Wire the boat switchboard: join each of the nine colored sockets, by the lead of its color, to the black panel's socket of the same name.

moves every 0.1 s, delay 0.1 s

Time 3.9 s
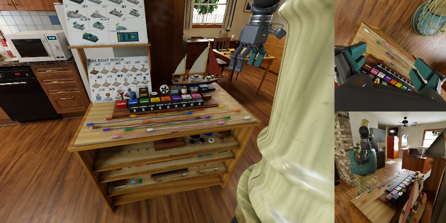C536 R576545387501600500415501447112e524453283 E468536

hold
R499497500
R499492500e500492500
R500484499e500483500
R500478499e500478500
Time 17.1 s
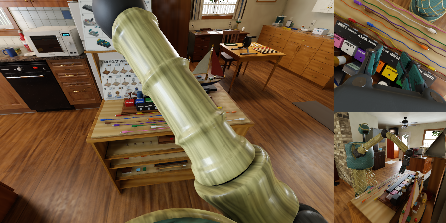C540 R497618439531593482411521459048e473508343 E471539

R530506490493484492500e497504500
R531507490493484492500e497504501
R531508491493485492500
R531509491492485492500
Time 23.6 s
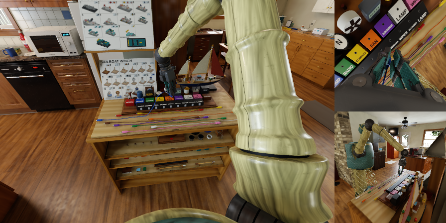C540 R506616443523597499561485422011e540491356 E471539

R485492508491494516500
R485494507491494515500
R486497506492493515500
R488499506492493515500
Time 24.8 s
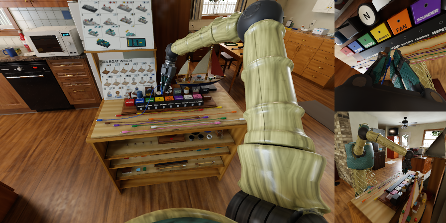C540 R494615449478593472580501440011e568515371 E471539

hold
hold
hold
hold
R501507500
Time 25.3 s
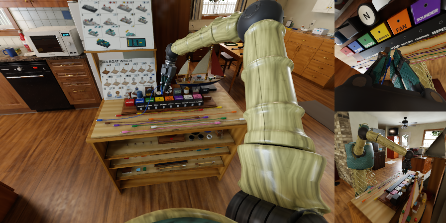C540 R494615449478593472580500440011e568515371 E471539

R502516502
R503523503
R502526504501501500500
R501524502
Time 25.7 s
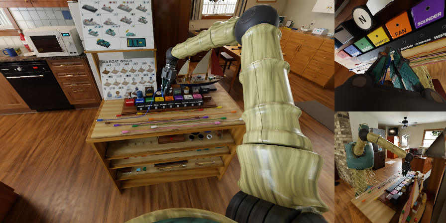C540 R495624450478593472580500440011e567520374 E471539

R501519500
R500513499
R500510499
R499508500
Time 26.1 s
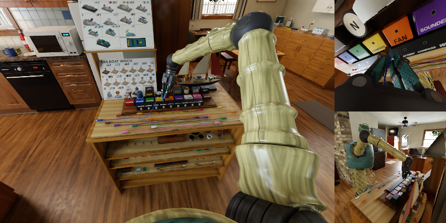C540 R496631450478594472579501439011e567523375 E471539

R499507500
R500504499
R500503499
hold
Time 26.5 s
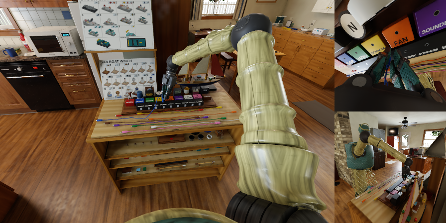C540 R496633451477593473579501439011e567523376 E471539

hold
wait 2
R500505499
R500507499
R500508499502500498500
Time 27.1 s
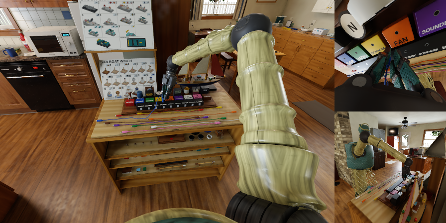C540 R496633451477593472579501439011e567524376 E471539

R500507499504500497500
R500507499506500495500
R500506499506500494500
R500504500505500496500
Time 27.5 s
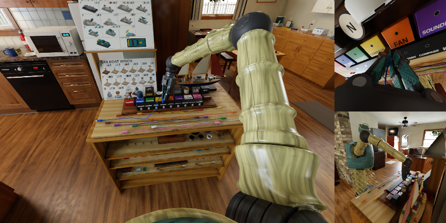C540 R495634450480595477579502439011e566522375 E471539

R500504500
hold
hold
R500501500
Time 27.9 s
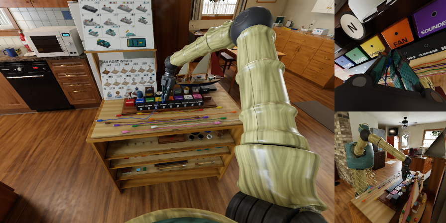C540 R495634450483596480579502439011e564519374 E471539

R500498500
R500497500
R500497500500500499500
hold
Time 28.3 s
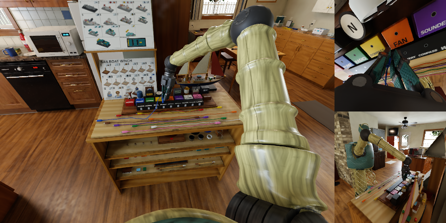C540 R496633450483597480579501439011e564519374 E471539

hold
R500498500500500500510
R500499500500500500508
hold
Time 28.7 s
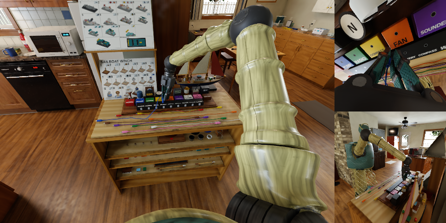C540 R495633450484597480579501439021e564519374 E471539

R500499500
R501490501
R503479503
R505465506
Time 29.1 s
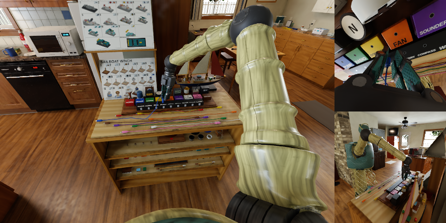C540 R496631451484597480579501439019e564517373 E471539

R506458507500501500500
R504462504500508500500
R500471500500515499500
R497480497499519498500
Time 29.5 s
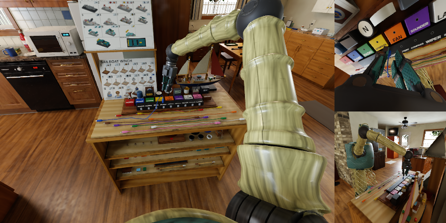C540 R498615453482597482574501433019e566510368 E471539

R494486494499519499500
R493491492500519499500
R492492490500519499500
R491494488499519499500
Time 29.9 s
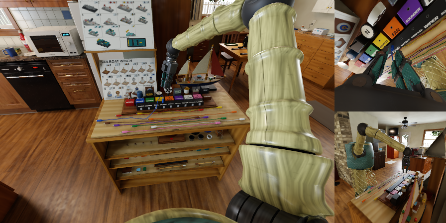C540 R496610451480597486555500416019e565504365 E471539

R489495487499519499500
R488498486500519499500
R487499484500519499506
R486501482499519499500
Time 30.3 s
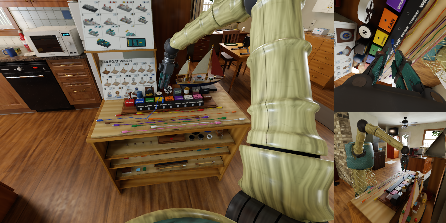C540 R491608445478597493525499403019e560494358 E471539

R485501482499519499505
R485504482500518499500
R485505481500519499504
R484506480499519499500
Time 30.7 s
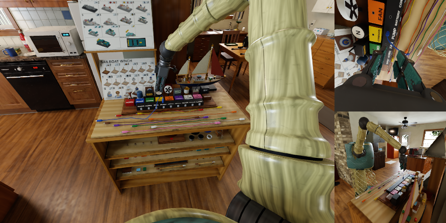C540 R485610438478597499497498400031e551487352 E471539

R483507480499519499504
R483508480500519499500
R483509479500519499504
R483509479499519499500
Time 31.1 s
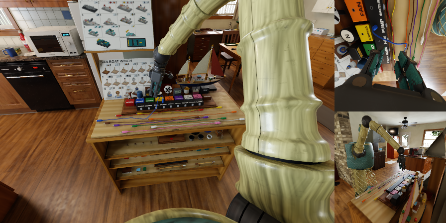C540 R478613429479598504468498405040e538481345 E471539

R483510480499518499504
R484512481499518499500
R485513481500519499500
R485513481500519499500
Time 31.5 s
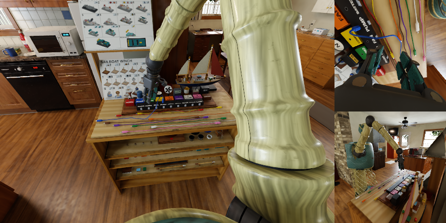C540 R471618421483598509443497418045e523478339 E471539

R485512482499519499503
R486513484499519499500
R487513486500519499500
R487513487500519499500
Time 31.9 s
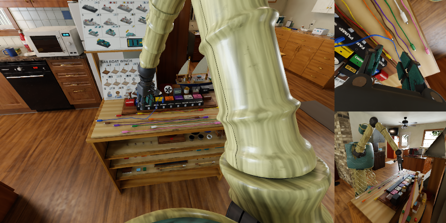C540 R465624413487598513422498438048e506478333 E471539

R488513487499519499500
R490513489499519499500
R492513491500518499500
R493513493500517499500
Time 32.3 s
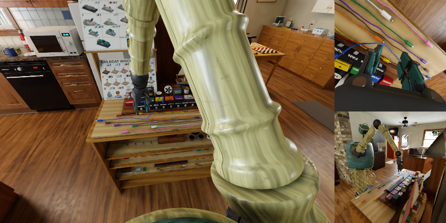C540 R460629409493599515407499463048e490481327 E471539

R494512494500516499500
R495512497500514499500
R496512499500510499500
R498508500500505500500
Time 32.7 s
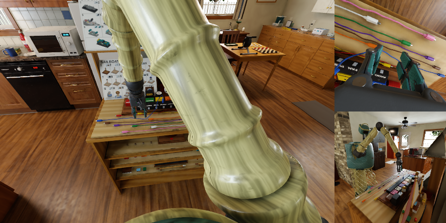C540 R458634407497599516402500482048e481484324 E471539

hold
hold
hold
hold
